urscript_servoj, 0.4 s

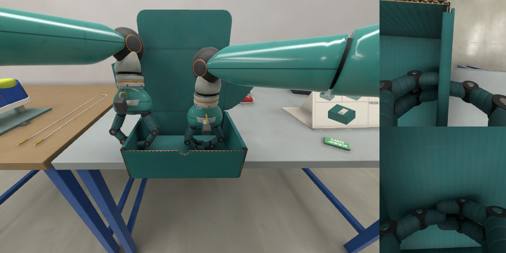R joints 71 20 -62 61 64 -84 -39, 527 -38 777, 1 1 -100, -1 100 1, 0, tips 0 -5 124, 12 1 125, -12 0 126. L joints 72 33 -62 66 83 -97 -44, 485 138 821, -28 0 -96, -2 100 1, 4, tips 0 11 128, 12 -11 129, -12 -11 130. Torso joints 481. Base. Head 0 32. Camera 196 0 1059, 85 0 -52, 0 -100 0
servoj([1.2436, 0.3460, -1.0776, 1.0645, 1.1127, -1.4612, -0.6786]) # right
rq_move(255) # right
set_thumb([0.000, -0.005, 0.124]) # right
set_index([0.012, 0.001, 0.125]) # right
set_middle([-0.012, 0.000, 0.126]) # right
servoj([1.2608, 0.5797, -1.0825, 1.1500, 1.4405, -1.6845, -0.7766]) # left
rq_move(246) # left
set_thumb([0.000, 0.011, 0.128]) # left
set_index([0.012, -0.011, 0.129]) # left
set_middle([-0.012, -0.011, 0.130]) # left
set_torso([0.481])
set_base([0.000, 0.000, 0.0000])
set_head([0.0005, 0.5514])

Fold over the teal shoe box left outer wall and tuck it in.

servoj([1.2335, 0.3299, -1.0891, 1.0162, 1.1047, -1.4381, -0.7039]) # right
set_thumb([0.000, -0.002, 0.126]) # right
set_index([0.012, 0.000, 0.128]) # right
set_middle([-0.012, -0.001, 0.128]) # right
servoj([1.2571, 0.5603, -1.0873, 1.1076, 1.4270, -1.6677, -0.8011]) # left
rq_move(255) # left
set_thumb([0.000, 0.005, 0.124]) # left
set_index([0.012, -0.004, 0.127]) # left
set_middle([-0.012, -0.005, 0.128]) # left
set_torso([0.480])
set_base([0.000, 0.000, -0.0004])
